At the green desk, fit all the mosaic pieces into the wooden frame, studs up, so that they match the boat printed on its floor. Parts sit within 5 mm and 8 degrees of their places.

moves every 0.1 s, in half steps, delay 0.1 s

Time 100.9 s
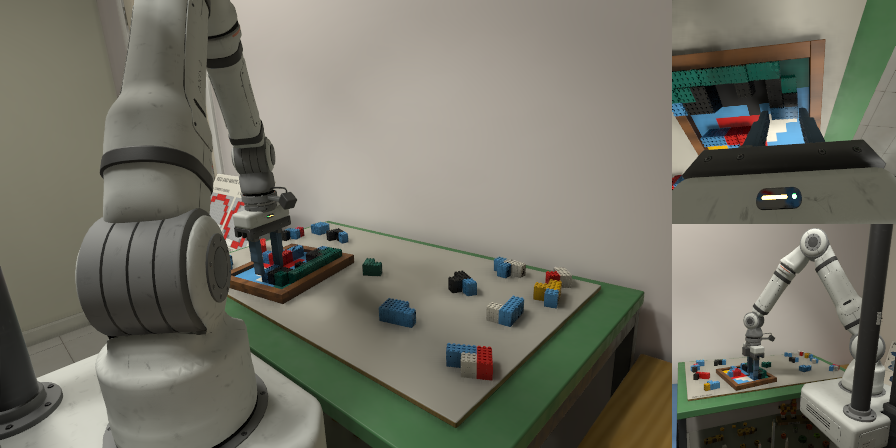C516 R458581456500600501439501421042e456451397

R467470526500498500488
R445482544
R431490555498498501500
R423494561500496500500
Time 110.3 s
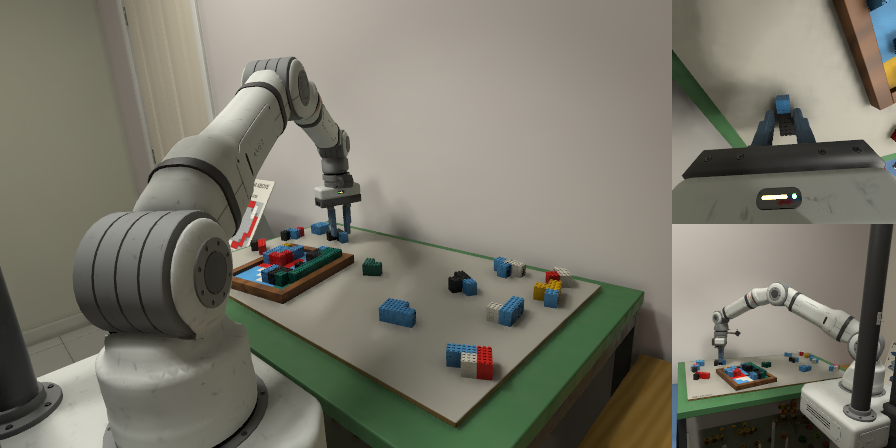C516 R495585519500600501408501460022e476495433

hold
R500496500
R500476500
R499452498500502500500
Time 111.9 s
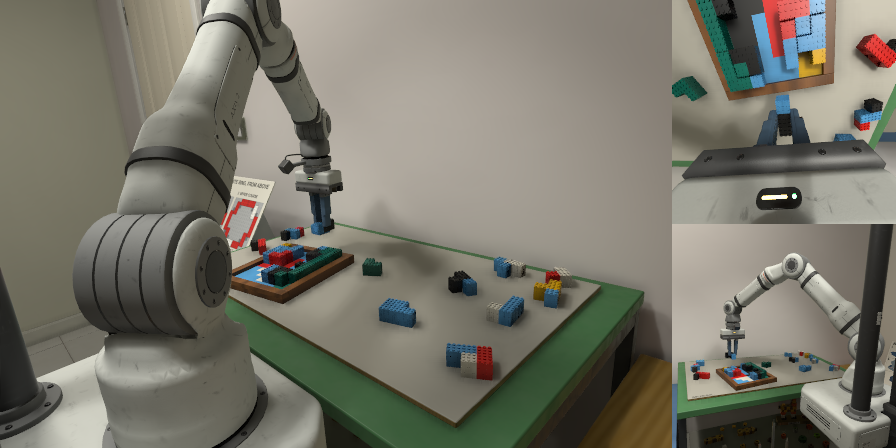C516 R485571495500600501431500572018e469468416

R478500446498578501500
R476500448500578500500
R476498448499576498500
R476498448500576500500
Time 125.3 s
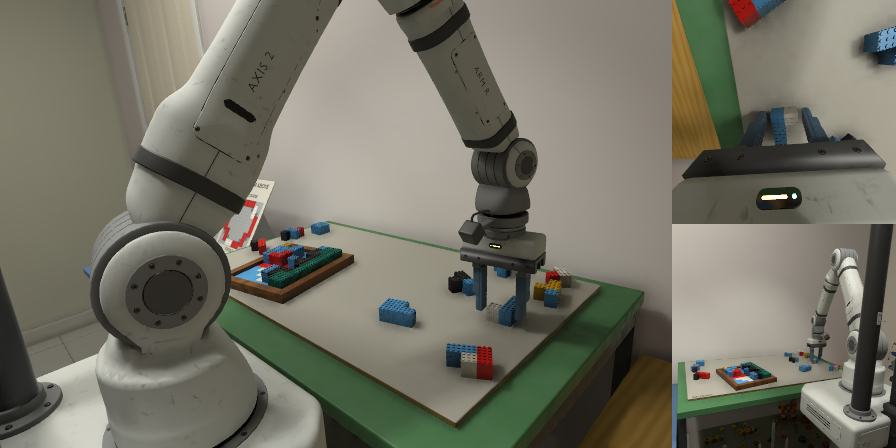C516 R557585401501600500426500567050e505455372

hold
hold
hold
R500494500
R500474500500500500490
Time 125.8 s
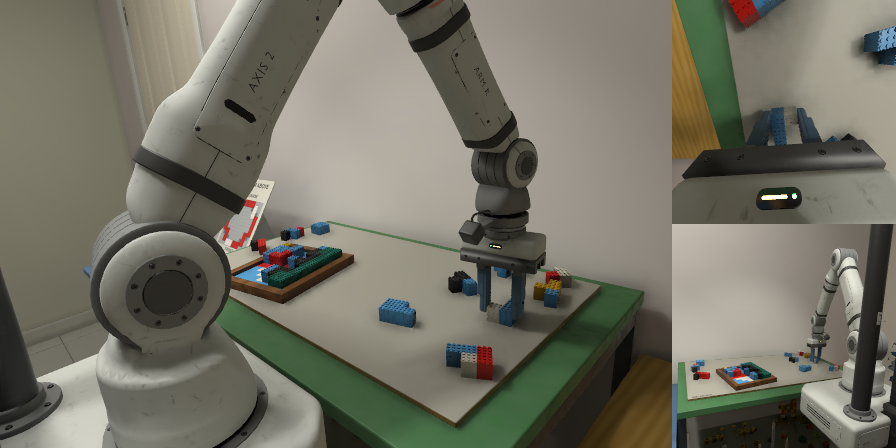C516 R557585401501600500426500567037e506455372

R497454502500502500500
R479444509500508500500
R459446520500516500500
R435458534500526500500
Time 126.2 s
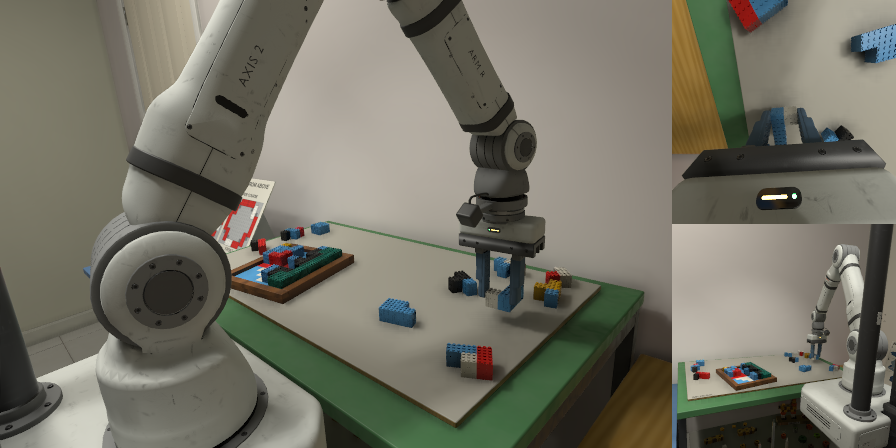C516 R556578402501600500427500568037e500451370

R416470542500534500500
R407484547500538500500
R403494549501538502500
R403500549501538502500
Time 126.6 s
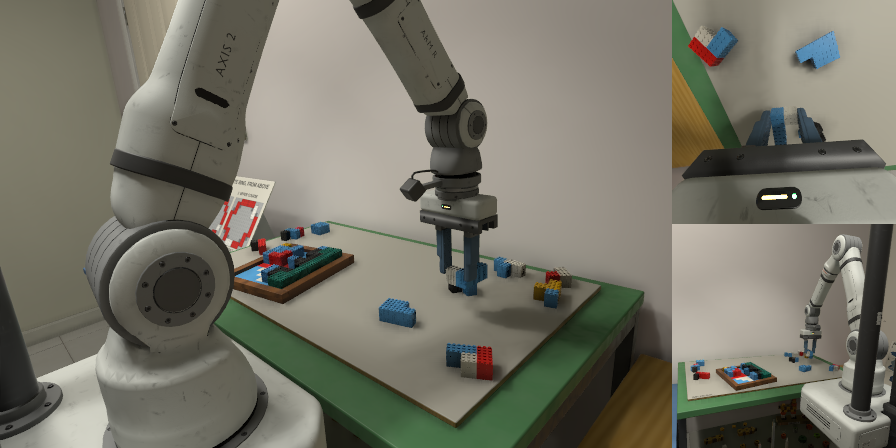C516 R540571410501600500444501583037e488446370

R402500547501540502500
R401500549500540500500
R401500549500540500500
R403500549501540502500
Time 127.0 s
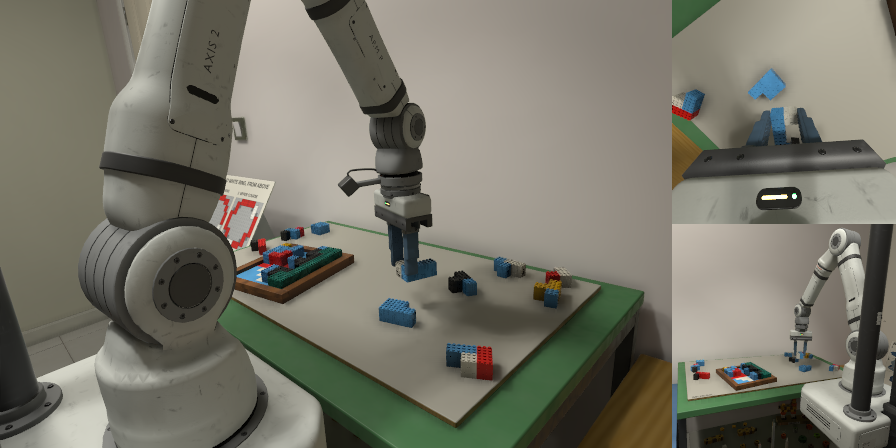C516 R520571420501600500469500595037e479443373

R403500549501540502500
R403500549501540502500
R402500550501540502500
R402500550501538502500
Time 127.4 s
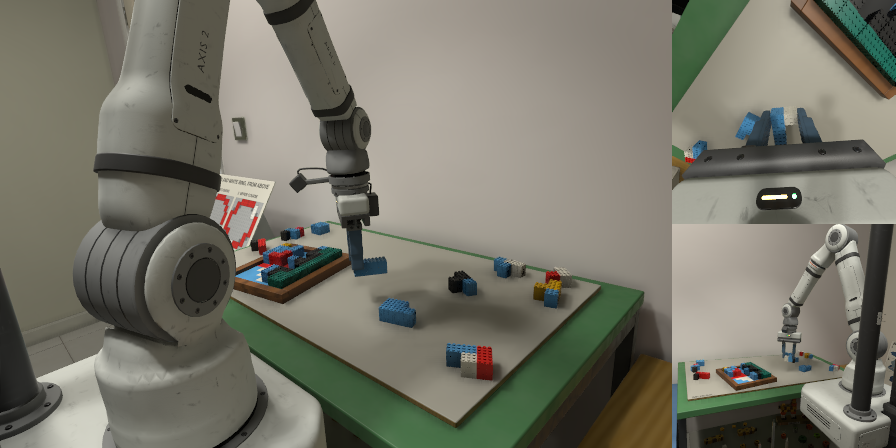C516 R500571430501600500496500600037e471442376

R402500550501538502500
R402500550500540503500
R403500552501540502500
R405500551500540500500
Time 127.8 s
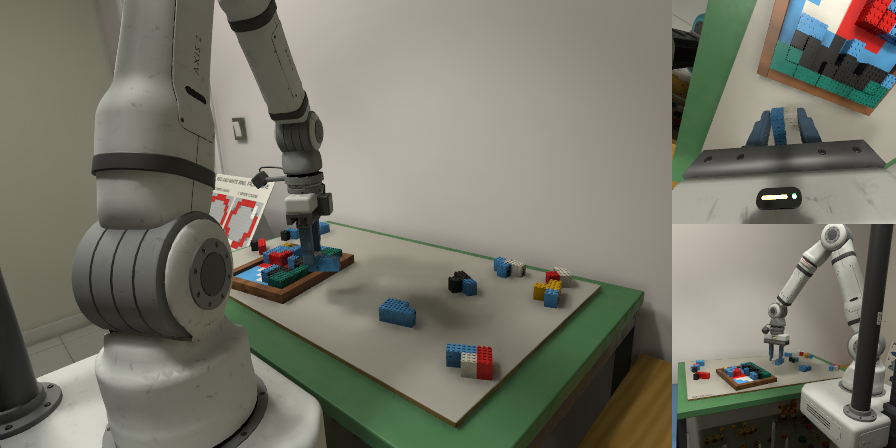C516 R480571440500600500524500597037e464443380

R405502551500540500500
R408506548501538502500
R415510545501534502500
R437516533501526502500
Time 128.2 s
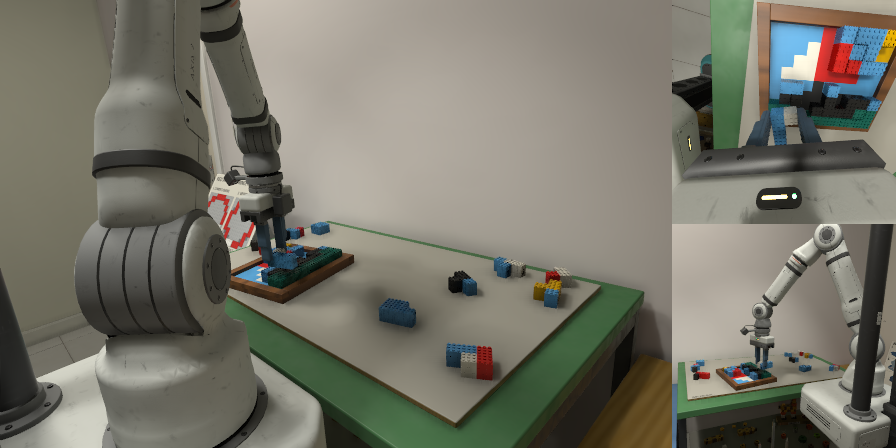C516 R461572450501600500550499587037e457445386

R456520522501518502500
R479516512
hold
R500500500500500500500
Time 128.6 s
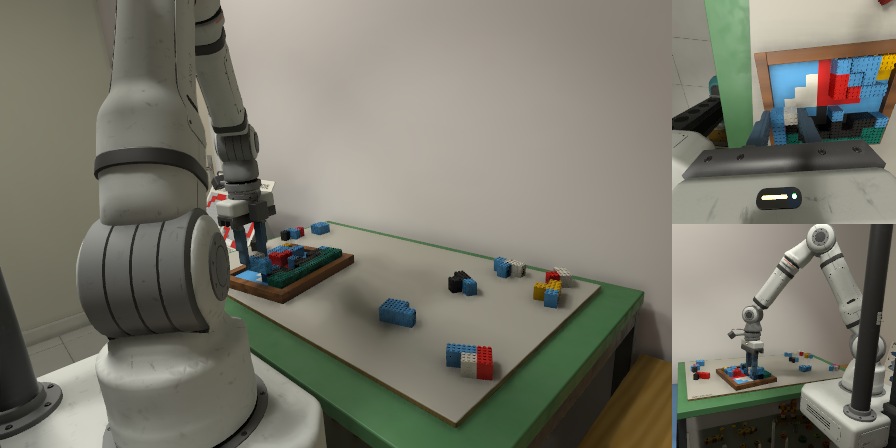C516 R451575455500600501561499579037e453448392

hold
hold
hold
R502504499
R502508499
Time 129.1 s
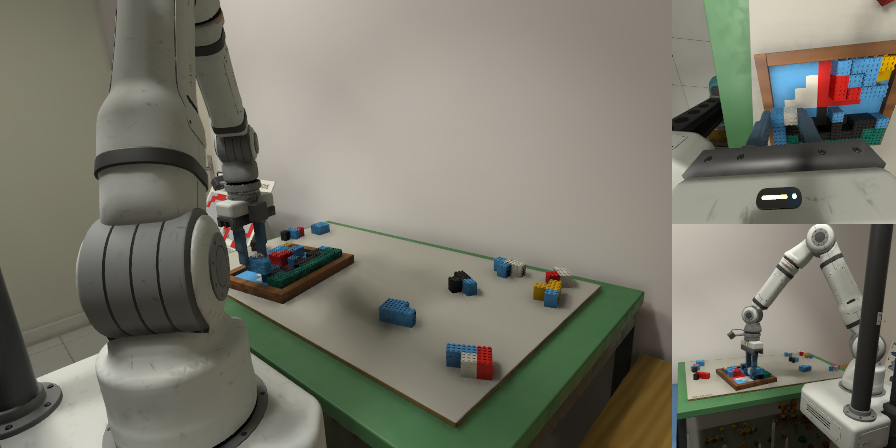C516 R451575455500600501561499579037e453448392

R502512499
R500512500
R500512500
R501512502
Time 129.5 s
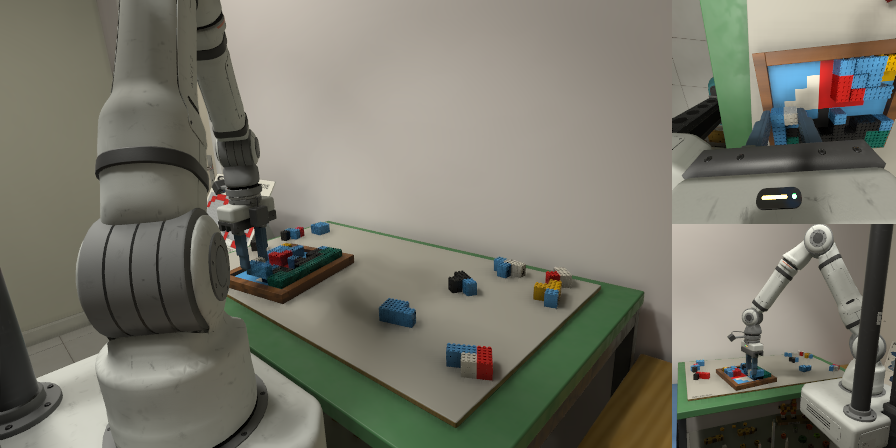C516 R451577455500600501561499579037e453449393

R501512502
R500512500
R500510500
R500510500
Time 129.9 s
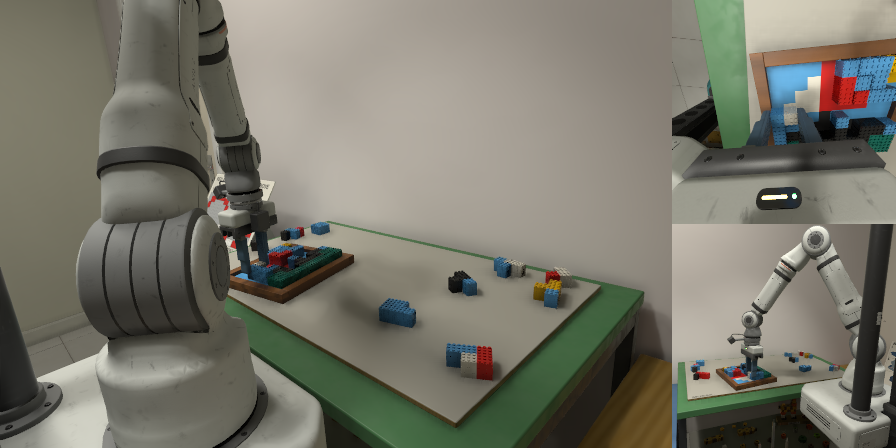C516 R451580455500600501561500579037e453450395

R501510502
R500512500500500500510
R500508500500500500505
hold
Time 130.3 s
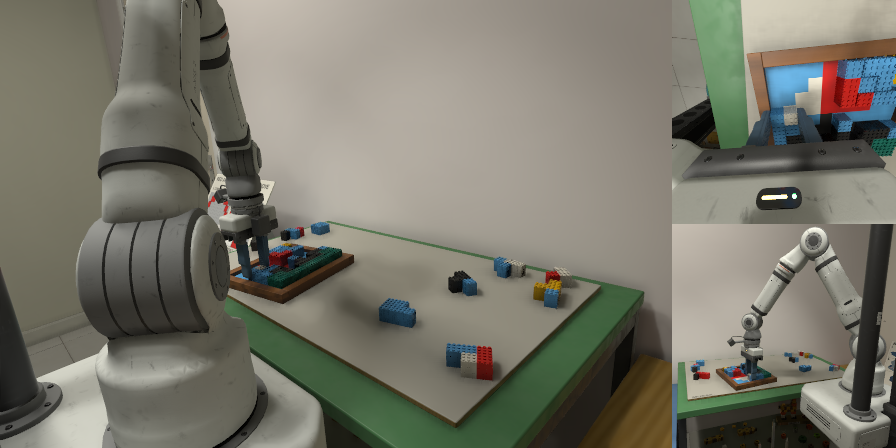C516 R451582455500600501561499579041e453451397

hold
hold
hold
R499480498
R503462498
